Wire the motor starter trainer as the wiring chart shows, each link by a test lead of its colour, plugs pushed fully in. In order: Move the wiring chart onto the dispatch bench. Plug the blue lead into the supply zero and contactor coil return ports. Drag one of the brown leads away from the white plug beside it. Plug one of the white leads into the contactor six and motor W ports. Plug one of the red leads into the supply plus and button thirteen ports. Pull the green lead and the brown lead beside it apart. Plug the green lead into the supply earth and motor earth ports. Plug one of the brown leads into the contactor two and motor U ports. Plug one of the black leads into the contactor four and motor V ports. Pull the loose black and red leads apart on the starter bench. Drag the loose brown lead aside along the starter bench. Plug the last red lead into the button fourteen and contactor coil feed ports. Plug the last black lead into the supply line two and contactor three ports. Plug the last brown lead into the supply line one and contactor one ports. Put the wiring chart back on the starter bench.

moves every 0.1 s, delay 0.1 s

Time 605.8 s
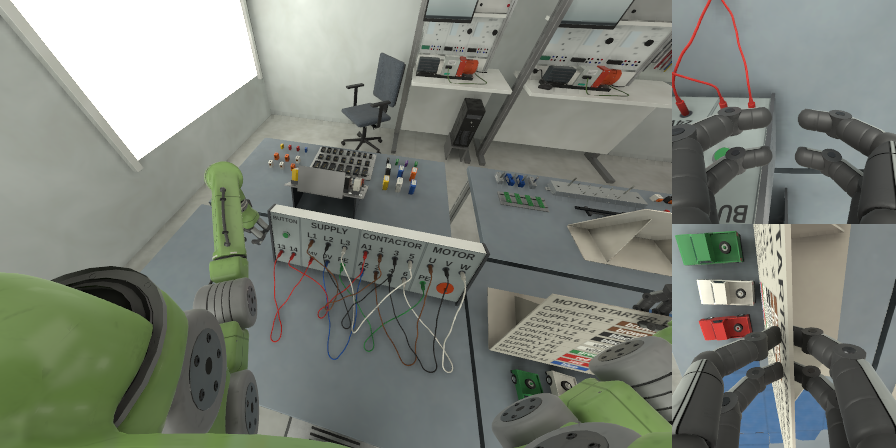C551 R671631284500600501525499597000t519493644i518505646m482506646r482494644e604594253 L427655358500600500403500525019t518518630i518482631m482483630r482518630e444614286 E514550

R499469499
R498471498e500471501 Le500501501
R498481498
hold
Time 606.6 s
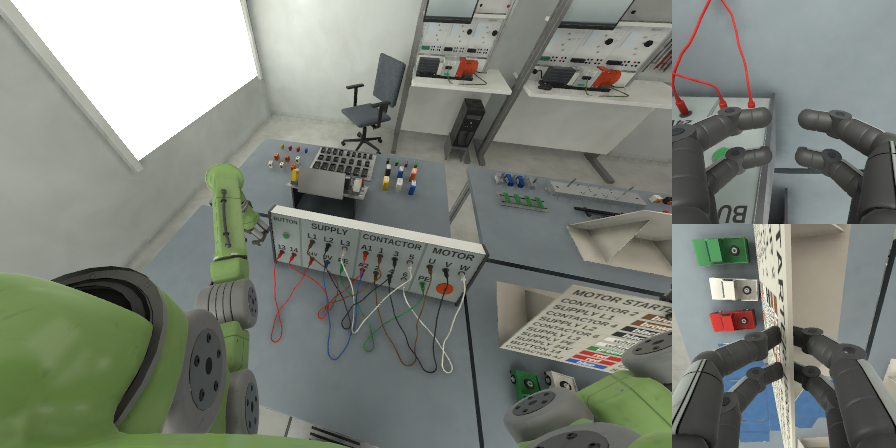C551 R671619284500600501524499597000t518493644i518505646m482506646r482494644e604583253 L427657358500600500403500525019t518518630i518482631m482483630r482518630e444615286 E514550

B480499500
B465499500
B453499500
Ri500460466r500533479 B444499500
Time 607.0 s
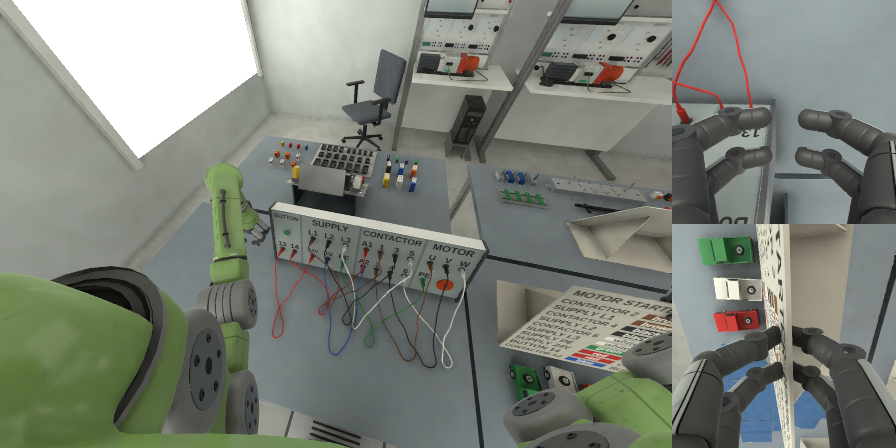C551 R670619282500600500524500597000t518493644i518505646m482506646r482494644e603582248 L427657356500600499403500525019t518518630i518482631m482483630r482518630e443614281 E514550

B438499501
B437499501
B440498500
B448498500
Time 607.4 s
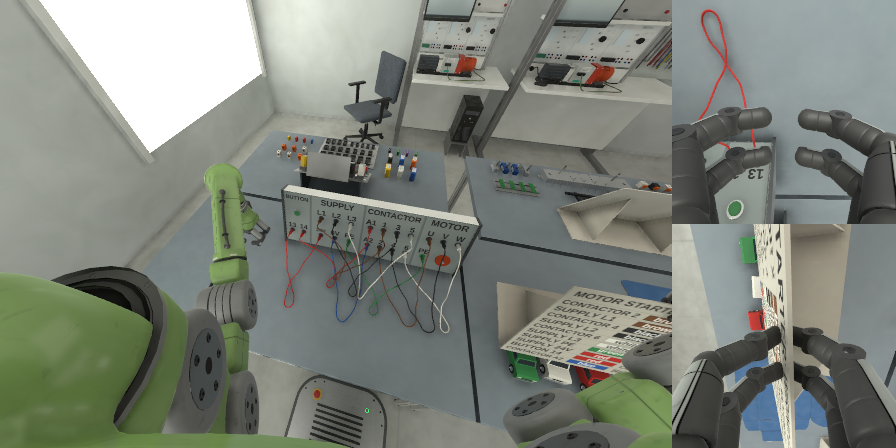C551 R671619284500600502524498597000t518493644i518505646m482506646r482494644e604583254 L427656358500600500403500525019t518518630i518482631m482483630r482518630e444615287 E514550

B457499500
B470500501
Rm500460467r500532480 B484500500
B495501500
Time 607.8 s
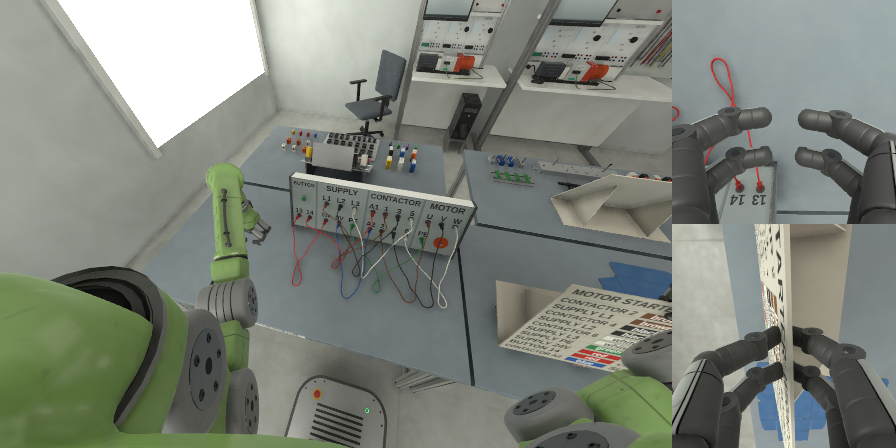C551 R671619285500600501524499597000t518493644i518505646m482506646r482494644e605583255 L427656359500600500403500525019t518518630i518482631m482483630r482518630e444615288 E514550

B500506500
B500512500
B500518500
B499524500
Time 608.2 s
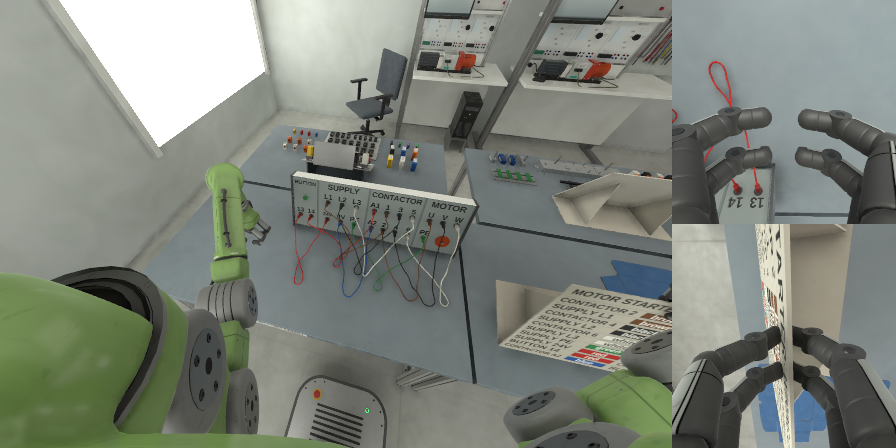C551 R670620284500600501524499597000t519493644i518505646m482506646r482494644e603583253 L426656359500600500403500525019t518518630i518482631m482483630r482518630e442615286 E514550

B499531500
B498536500
Ri500460465r500532481 B499541500
B499546500
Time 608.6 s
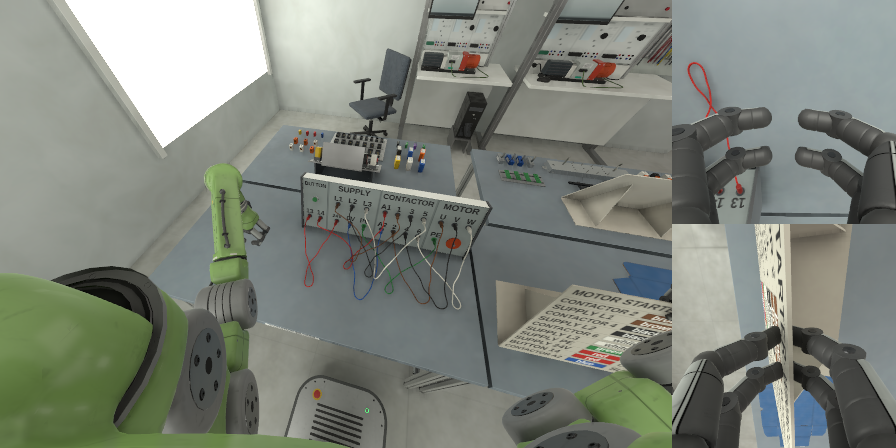C551 R670619284500600501524499597000t519493644i518505646m482506646r482494644e603583253 L426656358500600500403500525019t518518630i518482631m482483630r482518630e443615287 E514550

B499551500
B498555501
B498559501
B498562500
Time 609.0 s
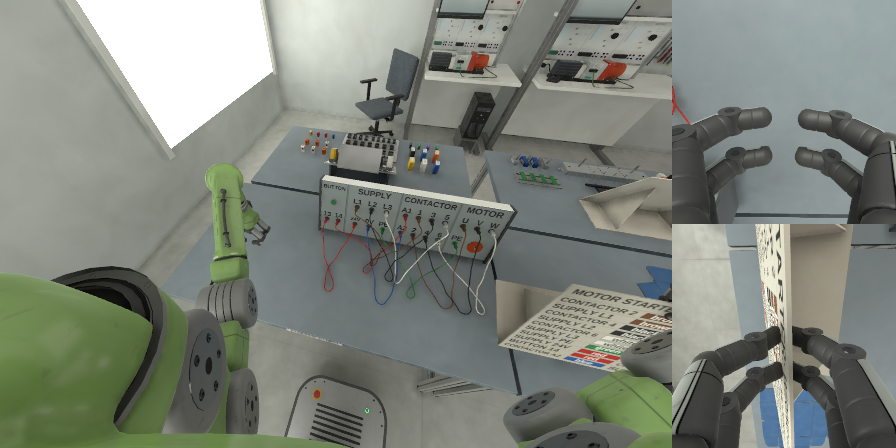C551 R670620284500600501524499597000t519493644i518505646m482505646r482493644e603583253 L426656358500600500403500525019t518518630i518482631m482483630r482518630e442615286 E514550

B498565500
B498568500
B498569500
B499570500
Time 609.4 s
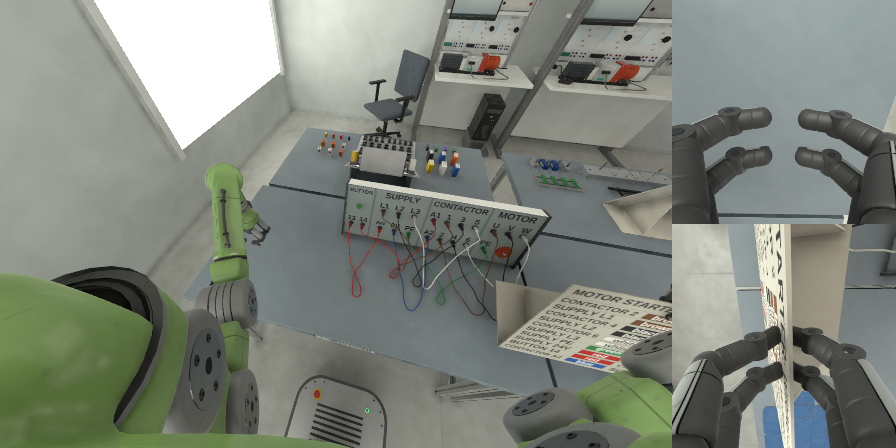C551 R670619284500600501524499597000t519493644i518505646m482505646r482493644e604583253 L427656358500600500403500525019t518518630i518482631m482483630r482518630e443615286 E514550

B498572501
Rt500521489i500459464m500460466r500532481 B498573500
B498572500
B498571500
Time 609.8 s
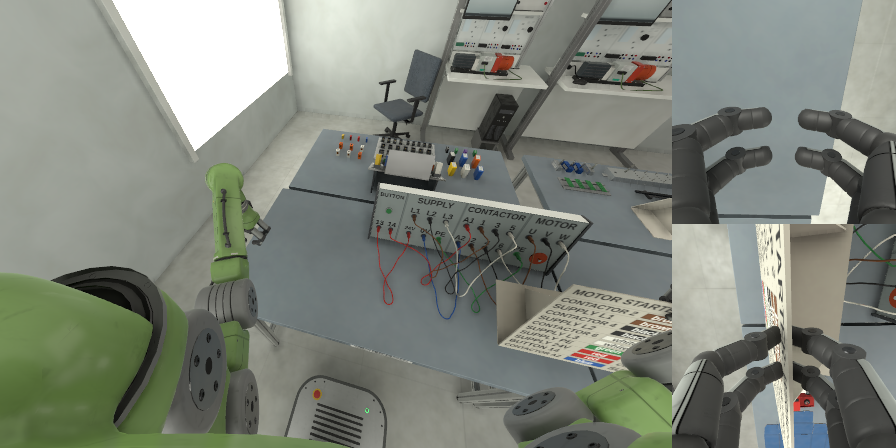C551 R670619284500600501524499597000t518493644i518505646m482505646r482493644e604583252 L427657358500600500403500525019t518518630i518482631m482483630r482518630e443615286 E514550

B498570501
B498568500
B498565500
B498562500
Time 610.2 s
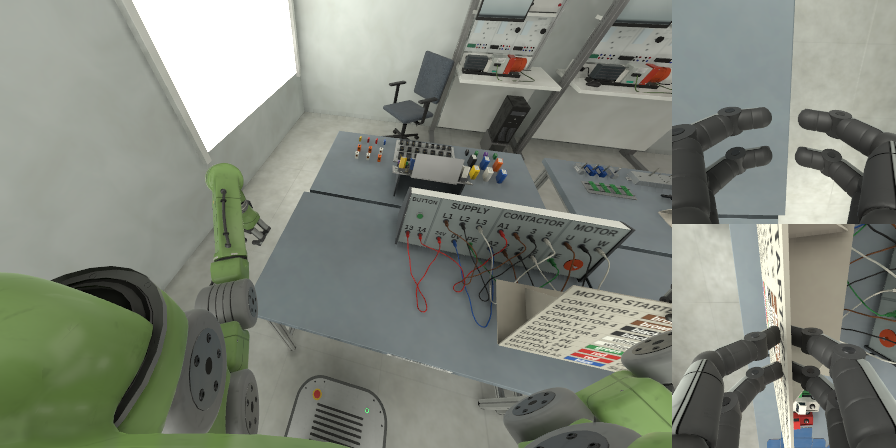C551 R671619284500600501524499597000t518492644i518504646m482505646r482493644e605583253 L427657358500600500403500525019t518518630i518482631m482483630r482518630e444615286 E514550

B498559500
B499556500
B499552500
Rm500460465r500531482 B499547501
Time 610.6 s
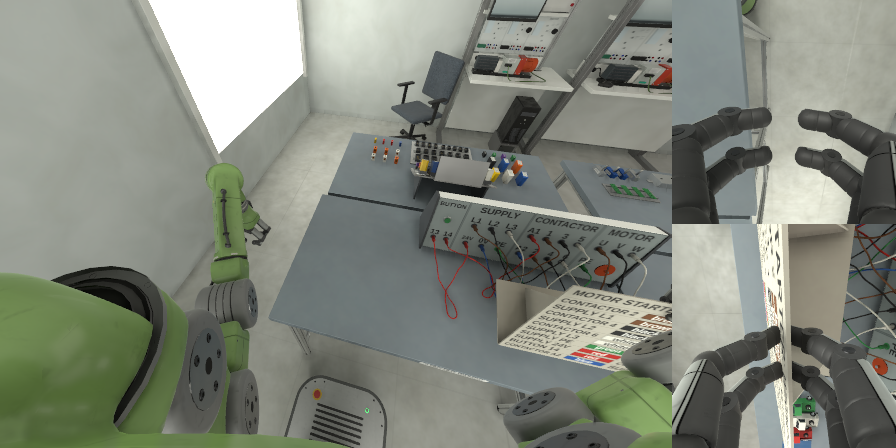C551 R671619284500600501524499597000t518492644i518504646m482505646r482493644e605583253 L427657358500600500403500525019t518518630i518482631m482483630r482518630e444615286 E514550

B498542501
B499537500
B499531500
B499525500
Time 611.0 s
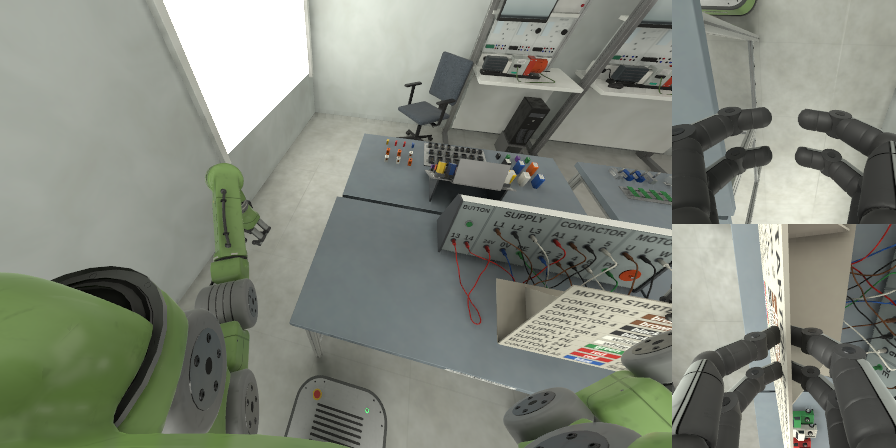C551 R671619284500600501524499597000t518492644i518504646m482505645r482493644e605583252 L427657358500600500403500525019t518518630i518482631m482483630r482518630e445615286 E514550

B499519500
B500514500
B500507500
hold
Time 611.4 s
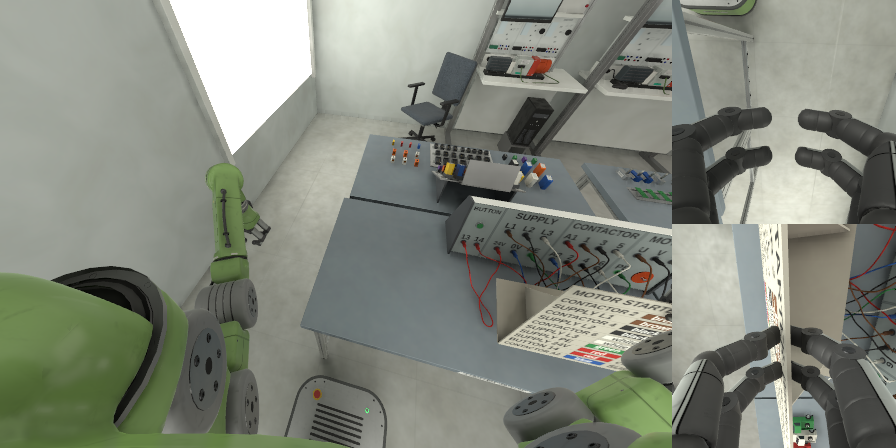C551 R671619284500600501524499597000t518492644i518504646m482505645r482493644e605583253 L427657358500600500403500525019t518518630i518482631m482483630r482518630e444615286 E514550

hold
hold
hold
hold
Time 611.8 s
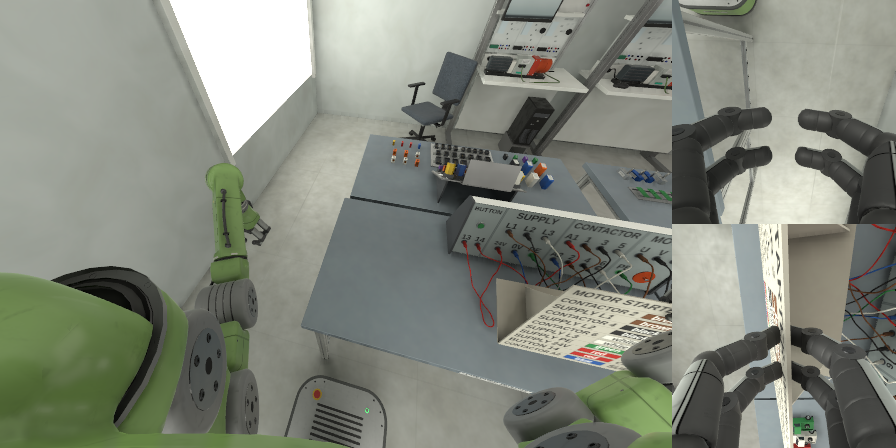C551 R671619284500600501524499597000t518492644i518504646m482505645r482493644e604583253 L427656358500600500403500525019t518518630i518482631m482483630r482518630e443615286 E514550

hold
R492504499500494500500
R489512499499489500500
R491519499499492500500i500459463r500531483
